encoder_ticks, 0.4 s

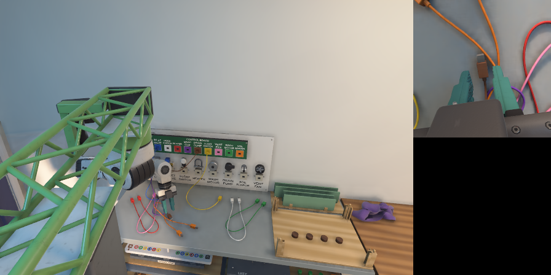R joints -53 71 113 107 -77 -75 93, 649 -59 56, -20 -10 -98, -49 87 1, 30. Torso joints 537. Base. Camera -387 -212 930, 91 -4 -42, -4 -100 0
1445,2856,3337,3263,1166,1192,3102,30,537,0,0,2048

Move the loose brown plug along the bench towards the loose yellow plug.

1446,2822,3358,3208,1180,1216,3144,22,537,0,0,2048
